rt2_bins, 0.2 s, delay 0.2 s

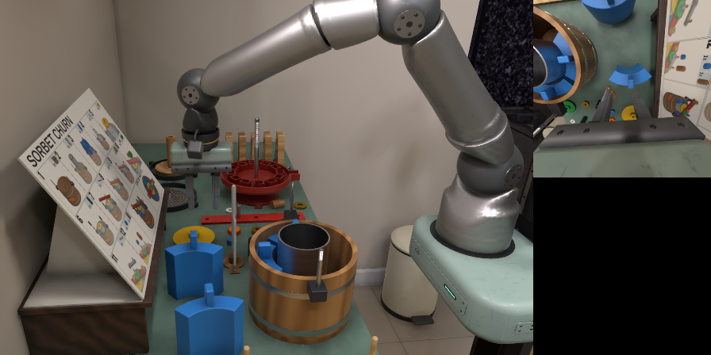R 593 -61 216, -1 0 -100, 100 -3 -1, 36. Base. Camera 596 734 632, -14 -90 -41, -99 14 3

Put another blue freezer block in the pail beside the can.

0 128 128 122 128 128 128 172 128 128 128
